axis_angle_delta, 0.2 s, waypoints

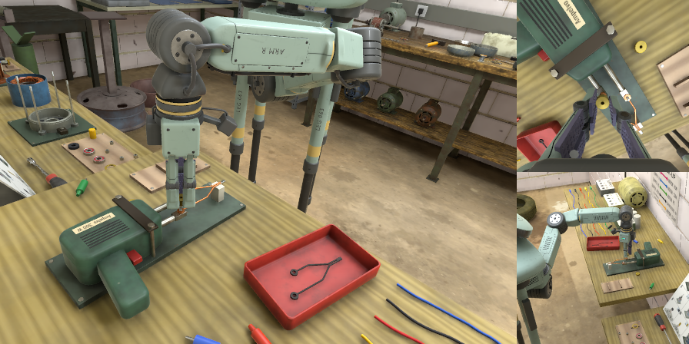R 761 -10 983, 0 0 -100, -85 -53 0, 19. Camera 1180 226 1336, -82 -21 -53, -31 95 11

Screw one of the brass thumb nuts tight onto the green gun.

position: 0.0 0.0 -0.3; rotation: 0.02 -0.07 1.00 6.5; gripper: 1.2
